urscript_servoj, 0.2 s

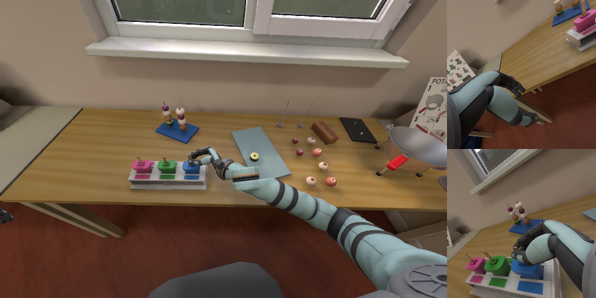R joints 32 33 -41 118 19 -49 129, 494 7 119, 22 92 -32, 96 -26 -8, 0, tips 13 33 104, 18 45 105, 3 46 105. L joints -25 63 38 128 90 -77 45, 354 450 133, 3 -13 -99, -99 -11 -1, 45, tips 13 -10 104, 18 -68 105, 4 -68 105. Torso joints 204. Base. Head -12 40. Camera 164 -16 551, 62 -16 -76, -20 -98 4
servoj([0.5543, 0.5716, -0.7224, 2.0653, 0.3284, -0.8539, 2.2587]) # right
rq_move(254) # right
set_thumb([0.013, 0.033, 0.104]) # right
set_index([0.018, 0.045, 0.105]) # right
set_middle([0.003, 0.046, 0.105]) # right
servoj([-0.4419, 1.1000, 0.6598, 2.2374, 1.5734, -1.3434, 0.7897]) # left
rq_move(111) # left
set_thumb([0.013, -0.010, 0.104]) # left
set_index([0.018, -0.068, 0.105]) # left
set_middle([0.004, -0.068, 0.105]) # left
set_torso([0.204])
set_base([0.000, 0.000, 0.0000])
set_head([-0.2094, 0.6997])

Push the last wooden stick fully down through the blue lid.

servoj([0.5537, 0.5713, -0.7222, 2.0649, 0.3273, -0.8531, 2.2586]) # right
rq_move(242) # right
set_thumb([0.013, 0.031, 0.104]) # right
set_index([0.018, 0.048, 0.105]) # right
set_middle([0.003, 0.049, 0.105]) # right
set_middle([0.004, -0.067, 0.105]) # left
set_base([0.000, 0.000, 0.0002])
